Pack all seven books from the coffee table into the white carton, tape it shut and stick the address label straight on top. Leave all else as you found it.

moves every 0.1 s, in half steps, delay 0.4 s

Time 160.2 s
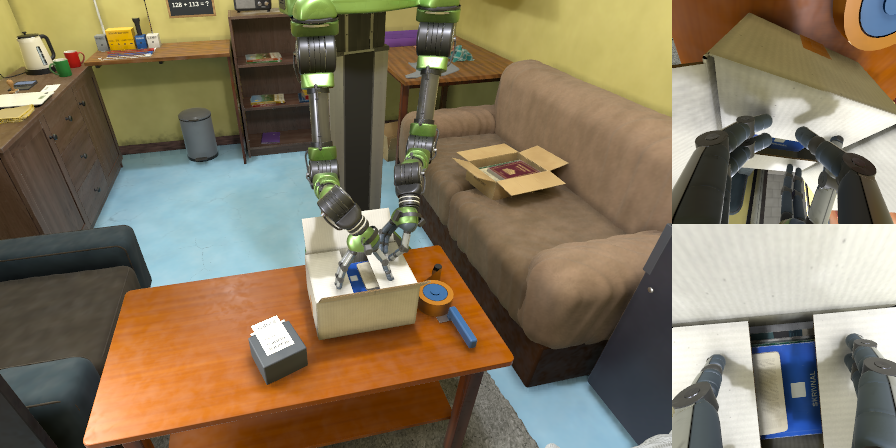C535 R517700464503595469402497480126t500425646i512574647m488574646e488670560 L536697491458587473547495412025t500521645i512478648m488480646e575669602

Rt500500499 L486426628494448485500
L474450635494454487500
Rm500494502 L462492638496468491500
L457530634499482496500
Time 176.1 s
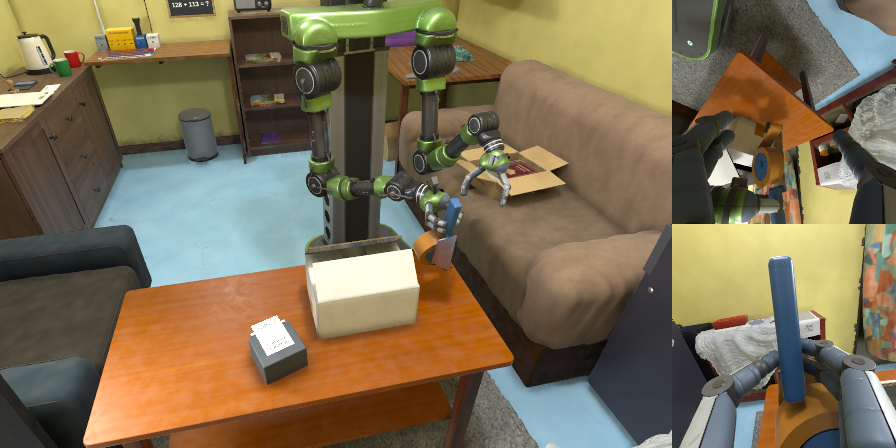C535 R576666481519503402402508481015t500489643i512522646m488522646e487693588 L615679536473588461578496438109t500564646i512437647m488438647e590692625

R389392486500508475500 L377484412497526511500
R378412485500508475500 L375486411497526511500
R365434484500508477500 L376486413497524511500
R352460479501508479500 L376486413497524513500
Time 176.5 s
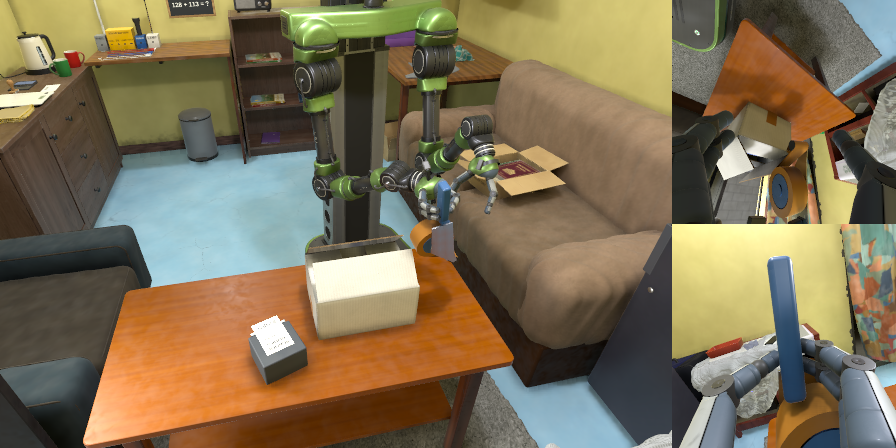C535 R566646470513499401403522487015t500489644i512522646m488522646e492692581 L600677525465587464571499429109t500564646i512437647m488438647e590691617

R341482478501506481500 L376484413497526513500
R336496475501506481500 L377484411497526513500
R332502474501506481500 L379486412497526511500t500496500i500504500m500503500
R332506476501506481500 L385492417497524511500t500488500i500512500m500511500
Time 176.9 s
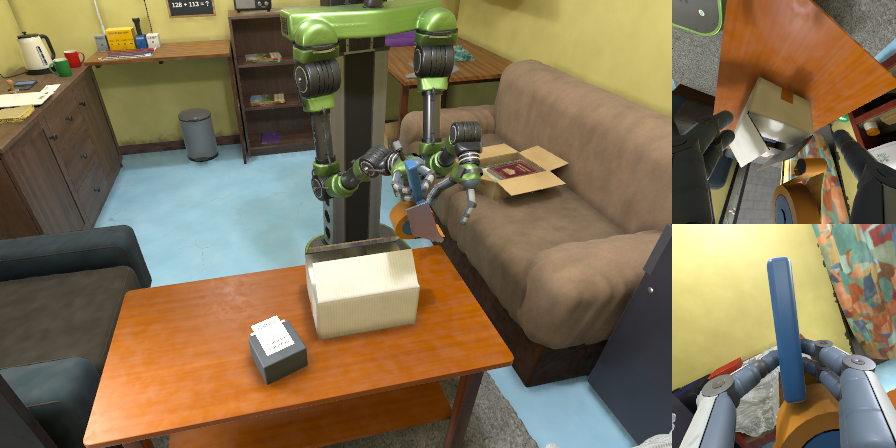C535 R546630467509497400407536491015t500489644i512522646m488522646e490692580 L579675509455584469559503420109t500564646i512437647m488438647e588688604

R333510478501506481500 L398504426496520509500
R334516482499506482500 L426534447496514509500t500497500i500503500m500502500
R334522484499506482500 L456564468497508505500t500486500i500511500m500510500
R335522488499506482500 L482588488499504504500t500497500i500503500m500502500
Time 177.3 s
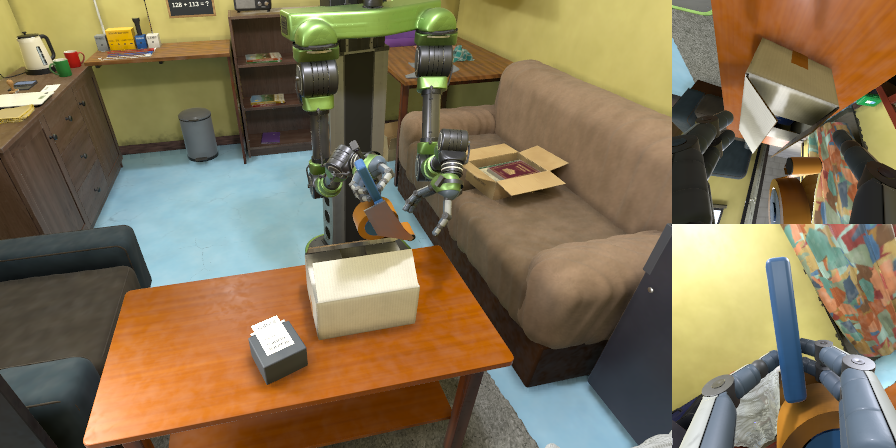C535 R518628463505498400411546494015t500489644i512521646m488522646e485693583 L557672494445580476546506411107t500563646i512438647m488438647e583682591

R335524488499504482500 L495598497t500486499i500511500m500510500
R338530489501504481500t500521490i500476490m500477490 L502596501501500502500t500505500i500497500m500499500
R340536489501506479500 L503594503t500507500i500496500
R347550491501506479500 L503576503t500510500i500494500
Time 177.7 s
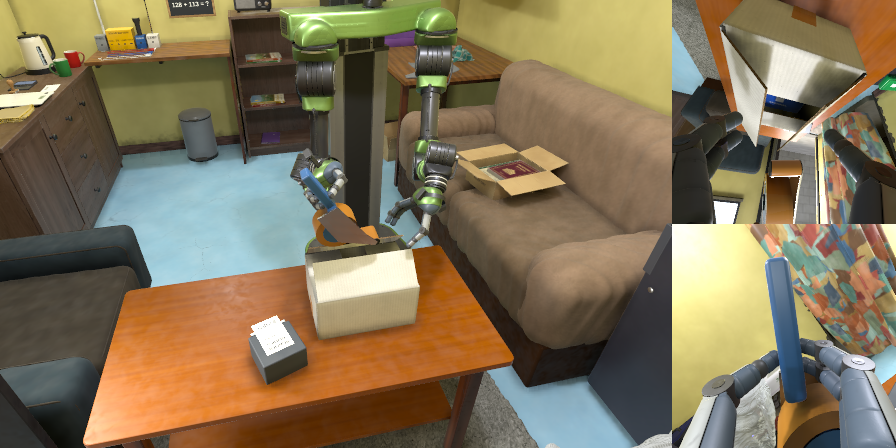C535 R490630459503497400417555496015t500489644i512521646m488522646e483693584 L543676484439577481537507407086t500551646i512449647m488448647e579678584

R351560494501506479500 L503560503t500506499i500497500
R356570497503506479500 L503540503
R361576498503506479500 Lt500503500
R377590497503506479500
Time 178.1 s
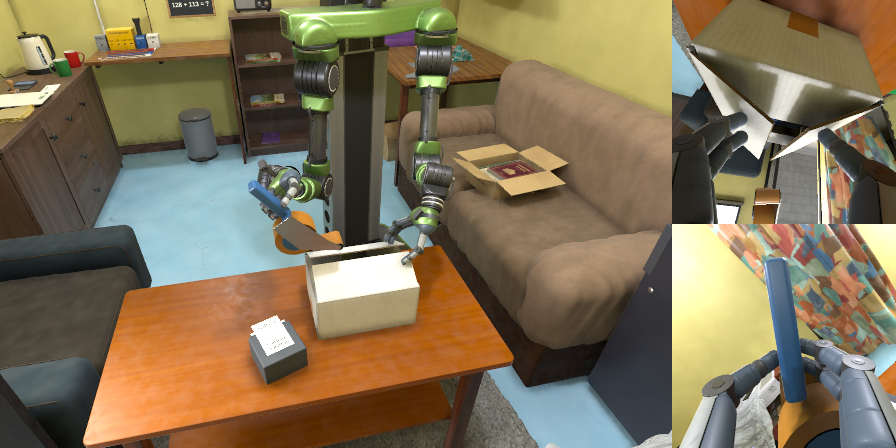C535 R462635456500497400423564498016t500489644i512521646m488522646e479692580 L542691483438576482536507407081t500549646i512451647m488452647e580681589

R399604500503506479500 Lt500502500
R428622501505506478500 Lt500502500
R453636502505504480500
R474648505505504480500
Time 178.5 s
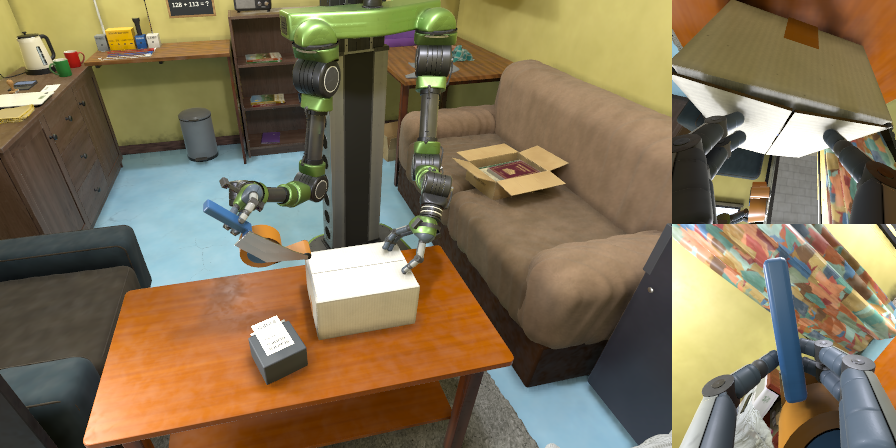C535 R437646455497498400431573501016t500489644i512521646m488522646e474691577 L542697483438576482536507407085t500552645i512449646m488450647e580682591

R491654506505504480500
R506654509505504480500m500476489 Li500499501
R517644510506504482500 Lt500501501
R523618508505504486500
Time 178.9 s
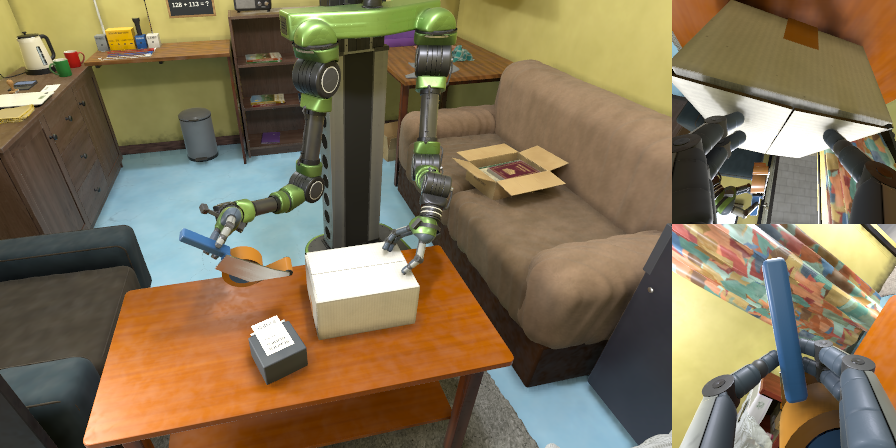C535 R422666455494500400440580503016t500489644i512521646m488522646e471691576 L542697483438576481536507407086t500552645i512449646m488450647e580682591

R523584508504502491500
R516546506 Lt500501500
R509520504 Lt500496500i500503500m500503500
R502506501501500498500 Lt500491500i500507500m500506500
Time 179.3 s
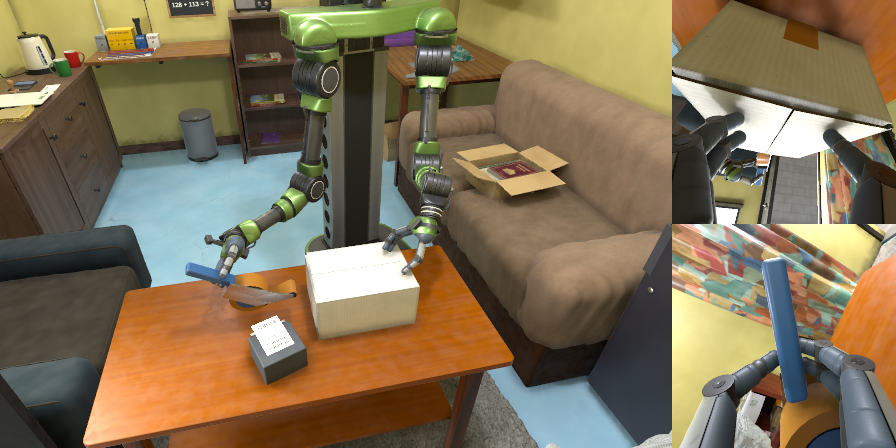C535 R422692456493503400449586506016t500489644i512521646m488523646e472691577 L542697483438576482536507407085t500552645i512449647m488450647e580682591

Lt500487500i500510500m500509500
Lt500489500i500509500m500505500
Rt500520491m500475489 Lt500496500i500507500m500501500
Lt500501500i500504500m500497500
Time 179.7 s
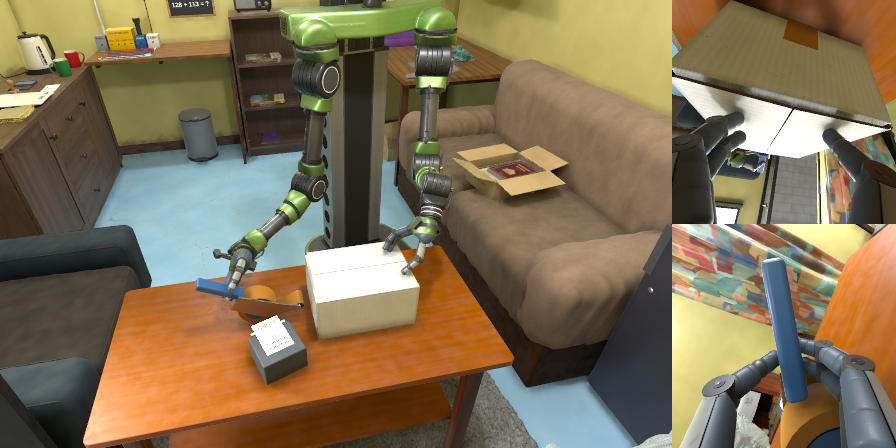C535 R425703457492504400452588508016t500489644i512521646m488523646e473691578 L542697483438576481536507407085t500552646i512449647m488451647e580682591

Lt500503500i500503500m500496500
R502498501 Lt500504500i500502501m500496500
Lt500504500m500496500
Lt500505500i500501500
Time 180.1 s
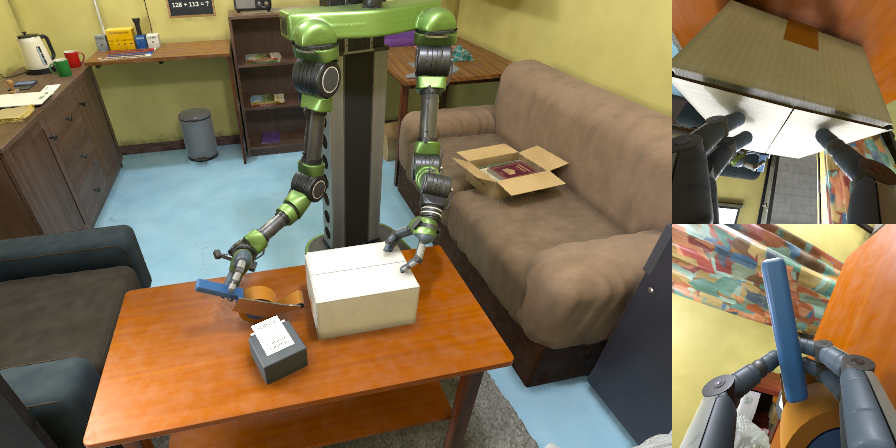C535 R425703457492505400453588508016t500489644i512521646m488523646e473691578 L542697483438576482536507407073t500544646i512450646m488458647e580682591

R502498499501500496500
Li500499500m500498499
Lt500505500
R501500502
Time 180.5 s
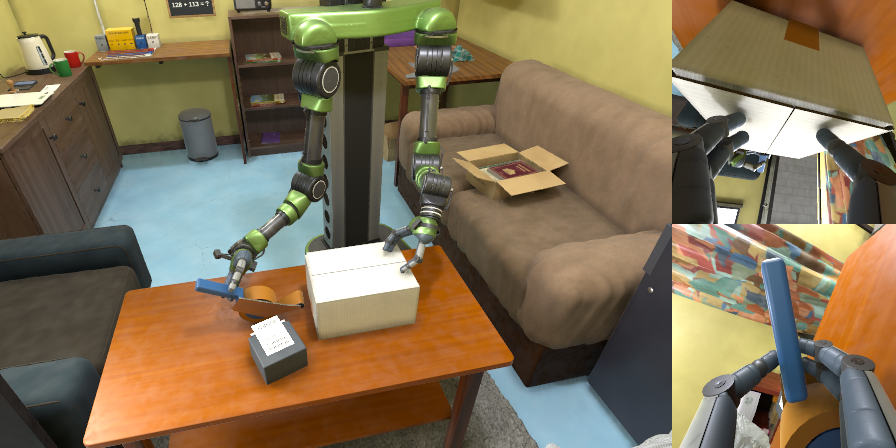C535 R425703457492505400453588508016t500489644i512521646m488523646e473691578 L542698483438576482536507407076t500545646i512451647m488453647e580682592

R500502500499500496500
R499506496499496490500
R497508490500494484500
R496510486501494479500
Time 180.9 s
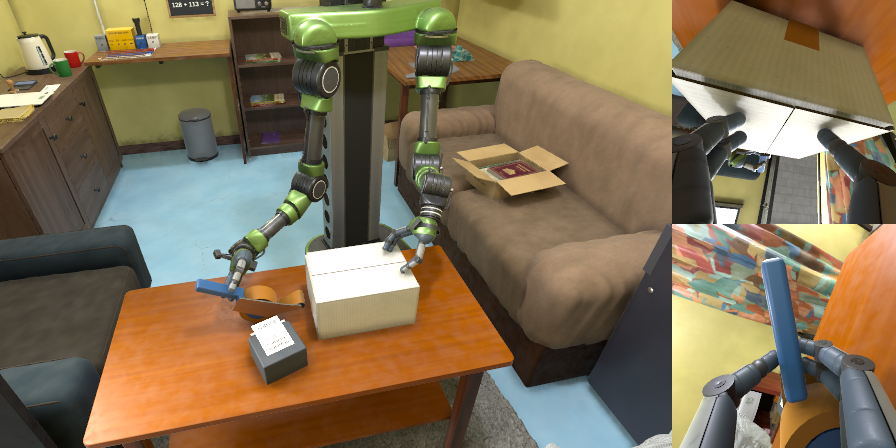C535 R425703457492505400454588508016t500489644i512521646m488523646e474691578 L542698483438576482536507407078t500546646i512451646m488451647e580682592

R508510492503494481500
R529508501
R539504506501498487500
R535500507499502480500
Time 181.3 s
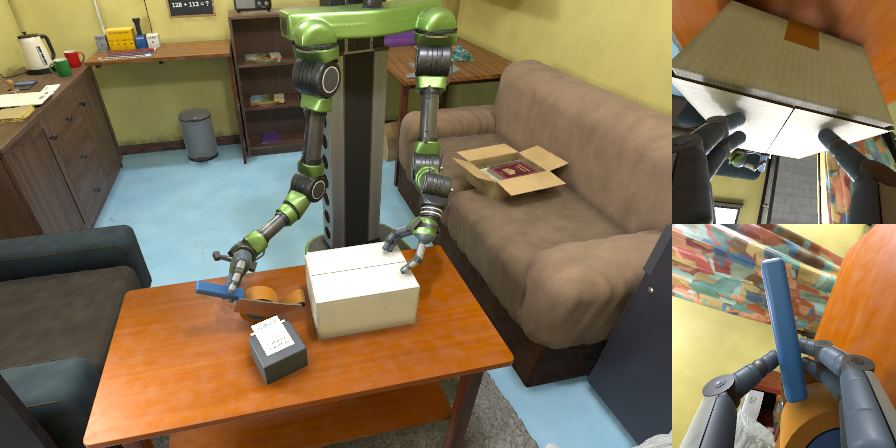C535 R425703456494505400457590507016t500489644i512521646m488523646e473691577 L542698483438576482536507407080t500547646i512451646m488450646e580682591

R522490505498502478500
R512474505499500482500
R509456504t500519491m500473487
R507442502
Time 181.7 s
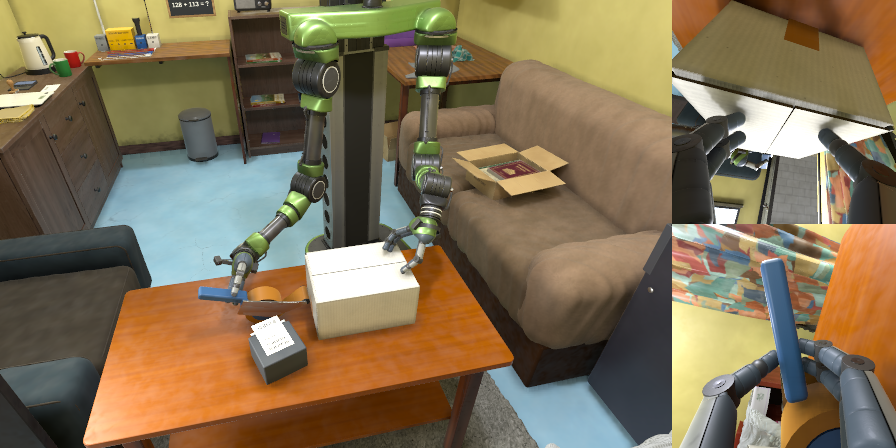C535 R428705455497506400465593507016t500489644i512521646m488523646e474691577 L542698483438576482536507407080t500547646i512450646m488450646e580682592

R505434503501500496500
R505432503
R502436501500500508500
R499446498500496533500
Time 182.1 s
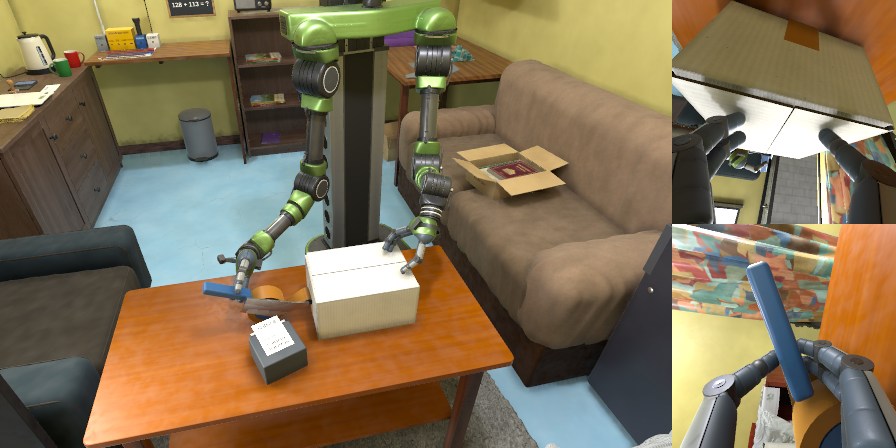C535 R430702456496506400473596506016t500489644i512520646m488525646e476692580 L542698483438576482536507407080t500547646i512450646m488450646e580682591

R501446496497494550500
R509432496492494554500
R527412499488492555500
R549396504483490560500
